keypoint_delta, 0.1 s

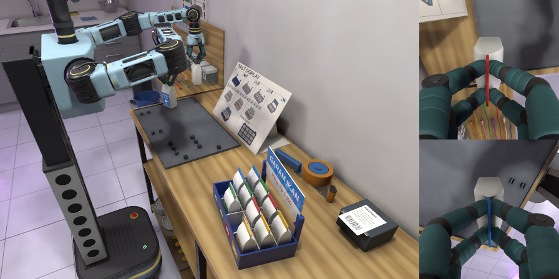R -194 518 1198, 0 100 0, -67 0 -74, 0, tips 18 -6 130, 19 6 130, -19 7 131, -19 -6 131. L -73 487 1388, 0 100 0, -95 0 -30, 0, tips 19 4 130, 19 -8 130, -19 -8 130, -19 5 130. Base. Camera 768, -1 57 82, 100 1 0

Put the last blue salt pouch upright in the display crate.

R501491495503499497497499503t500522486i500466475m500464473r500536472 L500499500t500479487i500535473m500534475r500469476 B500500500
